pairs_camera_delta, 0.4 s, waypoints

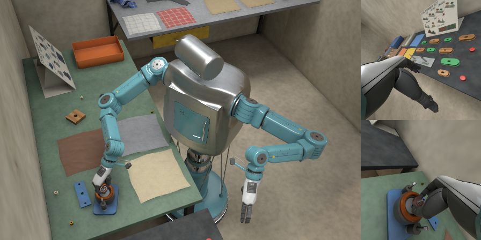R -353 319 1609, -3 68 73, -67 52 -52, 14, tips 15 26 124, 15 67 125, 7 45 63. L 250 341 1373, -4 68 73, 12 -72 68, 96, tips 15 12 123, 21 -106 124, 4 -106 125. Base. Camera 1512, 3 -68 -73

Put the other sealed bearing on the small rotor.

R: position x=-2 y=+3 z=+3 rotation rx=+0.2 ry=+0.1 rz=+0.0 grip=-14 thumb thumb_x=+2 thumb_y=+15 thumb_z=-4 index index_x=+3 index_y=-15 index_z=-4 middle middle_x=+0 middle_y=+0 middle_z=+0 | L: position x=+0 y=+1 z=+0 | base forward=+0 left=+0 turn_left=+0.0
